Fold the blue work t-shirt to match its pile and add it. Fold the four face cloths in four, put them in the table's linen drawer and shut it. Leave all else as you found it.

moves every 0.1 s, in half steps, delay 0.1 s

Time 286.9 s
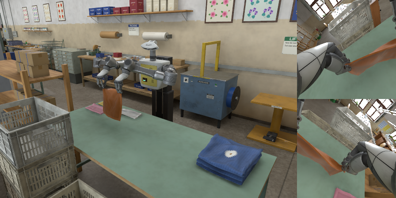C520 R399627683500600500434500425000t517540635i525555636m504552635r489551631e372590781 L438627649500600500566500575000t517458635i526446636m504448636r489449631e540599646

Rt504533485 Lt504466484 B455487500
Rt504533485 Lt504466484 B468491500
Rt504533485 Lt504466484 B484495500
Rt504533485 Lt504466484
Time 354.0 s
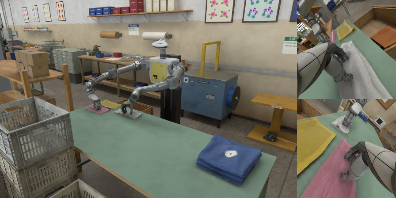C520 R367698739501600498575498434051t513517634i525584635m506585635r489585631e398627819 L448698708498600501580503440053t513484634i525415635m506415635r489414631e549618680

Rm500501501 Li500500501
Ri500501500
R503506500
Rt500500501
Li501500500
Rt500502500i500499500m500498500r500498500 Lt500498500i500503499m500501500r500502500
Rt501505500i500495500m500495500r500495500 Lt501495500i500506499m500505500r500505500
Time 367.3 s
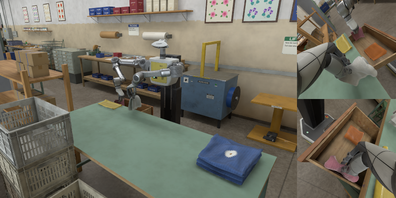C520 R415707815470592526569540439003t516535635i527553635m505555636r489552631e400609891 L458663722504600497575495434005t516467635i524447635m506445636r489449632e556594679

R528526478506500510500t505536485 Lt504465486
R534526473505500509500t505536485 Lt504465486
R538526470t505536485 Lt504465486
R535524470t505536485 Lt504465486
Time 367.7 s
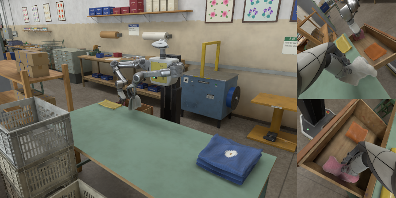C520 R419713811465589530567546442003t516535635i527552635m505554636r489552631e398619884 L458663722504600497575495434005t516467635i524447635m506445636r489449632e556594679

R533522474499500498500t505536485 Lt504465486
R531522475497500497500t505536485 Lt504465486
R531524475496500495500t505536485 Lt504465486
R531524475495500497500t505536485 Lt504465486
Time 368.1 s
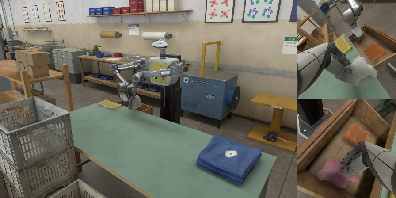C520 R426719806466589530567546441003t516535635i527552635m505554636r489552631e397628878 L458663722504600497575495434005t516467635i524447635m506445636r489449632e556594679

R531524475493500495500t505536485 Lt504465486
R530522477495500494500t505536485 Lt504465486
R528520478493500492500t505536485 Lt504465486
R525520480492500491500t505536485 Lt504465486
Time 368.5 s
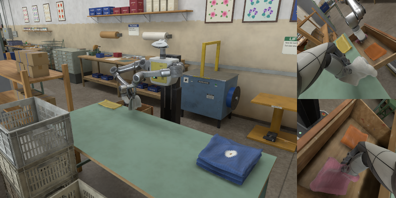C520 R432724800469591527568541440003t516535635i527553635m505554636r489552631e398636875 L458663722504600497575495434005t516467635i524447635m506445636r489449632e556594679

R521516484491500492500t505536485 Lt504465486
R516512488493500495500t505536485 Lt504465486
R512508492496500495500t505536485 Lt504465486
R506504495497500497500t505536485 Lt504465486
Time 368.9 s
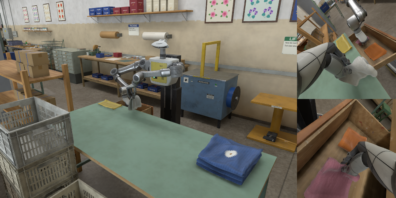C520 R436728797474594523570535438003t516535635i527553635m505555636r489552631e399640874 L458663722504600497575495434005t516467635i524447635m506445636r489449632e556594679

R503500497t505536485 Lt504465486
Rt505536485 Lt504465486
Rt505536485 Lt504465486
Rt505536485 Lt504465486
Rt505536485 Lt504465486
Rt505536485 Lt504465486
Rt505536485 Lt504465486
Rt505536485 Lt504465486
Rt505536485 Lt504465486
R503500500t505536485 Lt504465486
Rt505536485 Lt504465486
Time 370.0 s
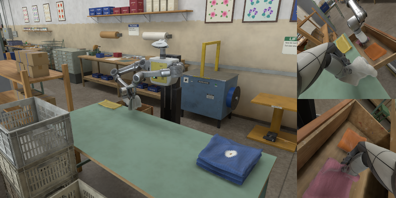C520 R437729796475594521571533438003t516535635i527553635m505555636r489552631e399641874 L458663722504600497575495434005t516467635i524447635m506445636r489449632e556594679

Rt505536485 Lt504465486
Rt505536485 Lt504465486
Rt504536485 Lt504465486
Rt503531488i495487494m501493496r500503501 Lt504465486
R503496500t501513495i498502499m502506498r500508500 Lt504465486
R506494498t499494499i499518501m501517500r500521502 Lt504465486
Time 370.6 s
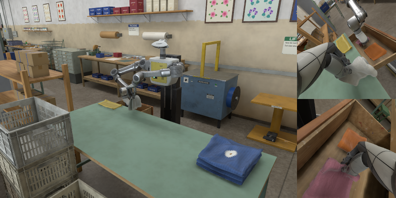C520 R437729796475594522571533438003t516535635i528553635m506556636r489554632e399641874 L458663722504600497575495434005t516467635i524447635m506445636r489449632e556594679

R509490495501498502500t498487500i499521501m500521501r500521500 Lt504465486
R510490494t498485500i499518499m500516500 Lt504465486
R510490494501500502500t499492500i498511499r500508499 Lt504465486
R510490494501500502500i498504499m500502499 Lt504465486
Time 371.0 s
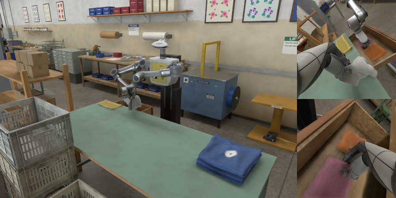C520 R438728795474594522571534438037t514523634i526576635m506578636r489575632e399641872 L458663722504600497575495434005t516467635i525447635m506445636r489449632e556594679

R510488494501500502500t500501500i499501500 Lt504465486
R510488494501500502500m500499500 Lt504465486
R508488493501500502500 Lt504465486
R506490495501500502500 Lt504465486
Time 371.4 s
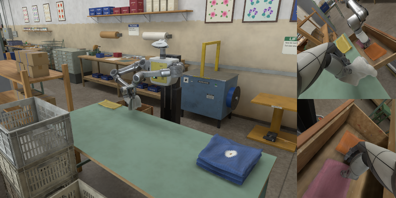C520 R440725793474594523571535439038t514524634i525578635m506578635r489578632e399641870 L458663722504600497575495434005t516467635i524447635m506445636r489449632e556594679

R506492498 Lt504465486
Lt504465486
Lt504465486
R503498500 Lt504465486
Lt504465486
Rt500499500m500501500r500501500 Lt504465486
R503496500t499496500i500504500m500504500r500504500 Lt504465486
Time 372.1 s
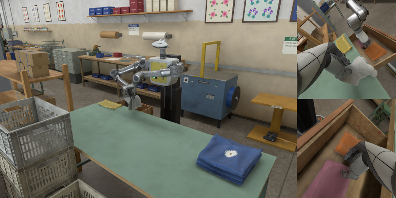C520 R441724793473593523571536439038t514524634i525578635m506578635r489578632e399641869 L458663722504600497575495434005t516467635i524447635m506445636r489449632e556594679

R503490500t499493500i500507500m500507500r500507500 Lt504465486
R503478500 Lt504465486
R503466500i500503500 Lt504465486
R500454503499500498500t500499500 Lt504465486
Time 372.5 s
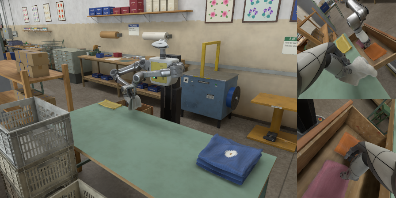C520 R441722793473593523571535439050t513518634i525584635m506584635r489585632e398640869 L458663722504600497575495434005t516467635i524447635m506445636r489449632e556594679

R495442504496500495500 Lt504465486
R487432509495502494500 L503498503t504465486
R473426515493500492500 L504498505t504465486
R463426519493500492500 L505498506497500500500t504465486
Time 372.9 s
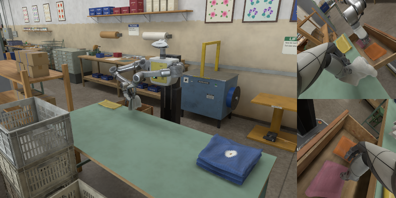C520 R439711793475595521571532438052t513517634i525585635m506585635r489586632e396632872 L458663722504600497575495434005t516467635i524447635m506445636r489449632e556594679

R460430519494500490500 L507498508t504465486
R457434511494500490500 L506498513t504465486
R452436502492500491500 L506500519t504465486e490490504
R447438491492500491500 L507500529t504465486e486492505
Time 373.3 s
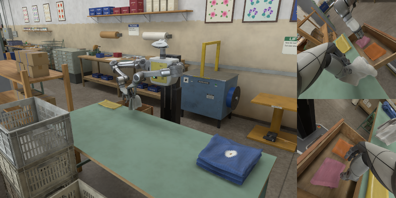C520 R431697796482597516573524436052t513517634i525585635m506585635r489586632e396615882 L459663723504600496575494434005t516467635i524448635m506445636r489449632e556593679

R440440480492502491500 L507502539499500498500t504465486
R437448470494500490500 L511504546t504465486
R436460463494500490500 L512504550499500498500t504465486
R436474457492500491500 L513504558499500498500t504465486
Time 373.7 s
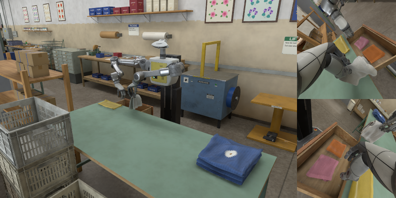C520 R419686793488599510574515435052t513517634i525585635m506585635r489586632e397604884 L460664731505600495575493434005t516467635i524448635m506445636r489449632e553592680

R438484453492500491500e487510464 L514506565499500498500t504465486
R437492449492500491500 L518508572497500497500t504465486
R439494445492500491500 L521510579496500495500t504465486
R444498448493502492500 L526514581496500495500t504464486
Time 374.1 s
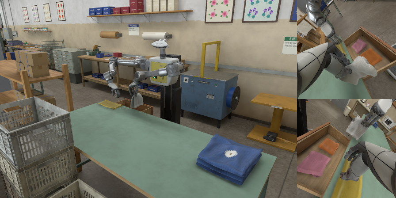C520 R406682783496600504575506435052t513517634i525585635m506585635r489586632e395606878 L463665743507600494575491434005t516467635i524448635m506445636r489449632e548593681

R455502454493502495500 L526518576496500495500t504464486
R466512464495500497500 L527526567496500495500t504464485
R475522471496500498500 L526534557498502494500t504464485
R484528479 L524536546498502494500t504464485
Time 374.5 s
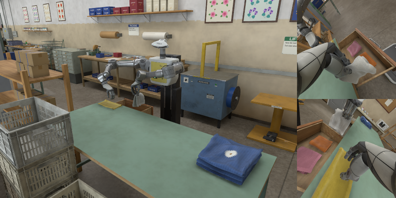C520 R396683773501600500575499434052t513517634i525585635m506585635r489586632e393612870 L467669758510599490575486435005t516467635i524448635m506445636r489449632e540597683

R490528485 L520532535497500497500t504464485e474524510
R495522491500500500500 L515526527499500498500t504464485e479518510
R499514496e498510486 L512518516499500498500t504464485e487516506
R502508499 L508510509t504464485
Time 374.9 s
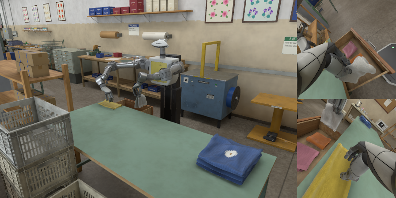C520 R393688770502600499575498434052t513517634i525585635m506585635r489586632e392616865 L471676766513599489574483435005t516467635i524448635m506445636r489449632e534602685

Lt504464485
Lt504464485
Lt504464485
Lt504464485
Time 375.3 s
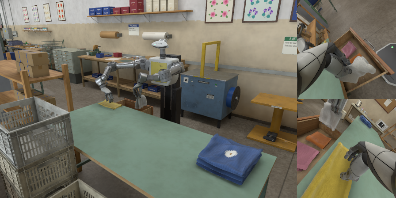C520 R393690769502600499575498434052t513517634i525585635m506585635r489586632e392616865 L472678767513598489574483435005t516467635i524448635m506445636r489449632e533604686

Lt504464485
Lt504464485
Lt504464485
Lt504464485
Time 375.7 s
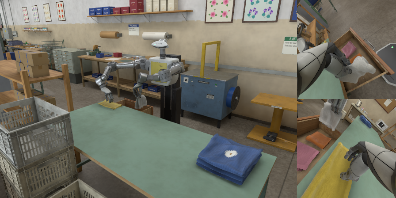C520 R393690769502600499575498434052t513517634i525585635m506585635r489586632e392616865 L472678767513598489574483435005t516467635i524448635m506445636r489449632e533604686

Lt504464485
Lt504464485
Lt504464485
Lt504464485
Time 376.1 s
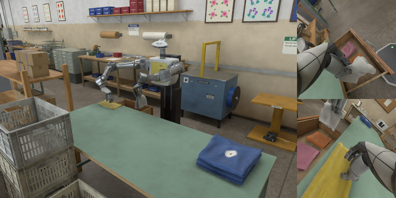C520 R393690769502600499575498434052t513517634i525585635m506585635r489586632e392616865 L472678767513598489574483435005t516467635i524448635m506445636r489449632e533604686

Lt504464485
Lt504464485
Lt504464485
Lt504464485
Lt504464485
Lt504464485
Lt504464485
R503502500 Lt504464485
R503508500498500501500 Lt504464485
R503516500 Lt504464485
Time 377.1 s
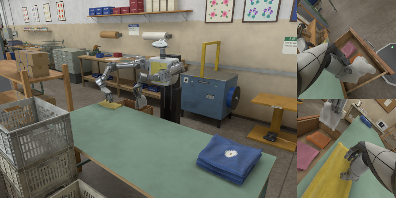C520 R393691769502600499575498434052t513517634i525585635m506585635r489586632e392617865 L472678767513598489574483435005t516467635i524448635m506445636r489449632e533604686

R501518502 Lt504464485
R501516502 Lt504464485
R503508500 Lt504464485
Lt504464485
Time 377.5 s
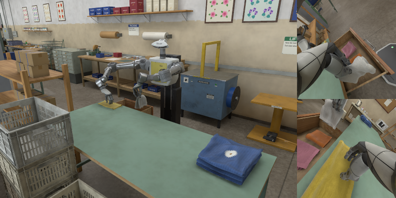C520 R393694769502600498575498434052t513517634i525585635m506585635r489586632e393619865 L472678767513598489574483435005t516467635i524448635m506445636r489449632e533604686

Lt504464485
Lt504464485
R503500500 Lt504464485
R503506500 Lt504464485
R503510500 Lt504464485
R503508500 Lt504464485
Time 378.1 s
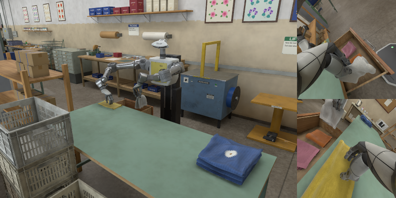C520 R393695769502600498575498434052t513517634i525585635m506585635r489586632e393619864 L472678767513598489574483435005t516467635i524448635m506445636r489449632e533604686

R503504500 Lt504464485
R503502500 Lt504464485
R503502500 Lt504464485
R503502500 Lt504464485
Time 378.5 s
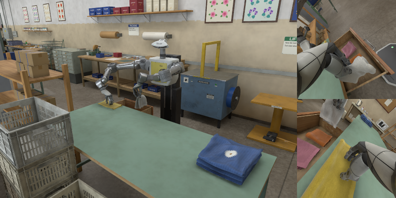C520 R393697769502600498575498434052t513517634i525585635m506585635r489586632e393620864 L472678767513598489574483435005t516467635i524448635m506445636r489449632e533604686

Lt504464485
R503500500 Lt504464485
R503502500 Lt504464485
Lt504464485
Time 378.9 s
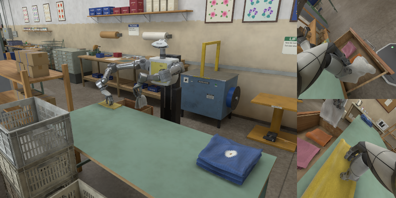C520 R393697769502600498575498434052t513517634i525585635m506585635r489586632e393621864 L472678767513598489574483435005t516467635i524448635m506445636r489449632e533604686

Lt504464485
R503500500 Lt504464485
R503502500 Lt504464485
Lt504464485
Lt504464485
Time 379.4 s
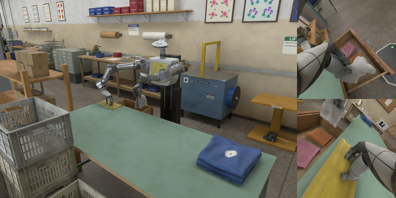C520 R393698769501600498575498434052t513517634i525585636m506585635r489586632e393621864 L472678767513598489574483435005t516467635i524448635m506445636r489449632e533604686

Lt504464485
Ri500500501 Lt504464485
L503498500t504464485
Rm500500501 Lt504464485
R503502500t501503500i500497500m500498501r500497500 Lt504464485
Rt501505500i500494499m500495500r500495500 Lt504464485
Ri500493500m500494500r500495500 Lt504464485
Rt501505500i500494500m500494500r500494500 Lt504464485
R501504502t501505500i500494500m500495500r500494500 Lt504464485
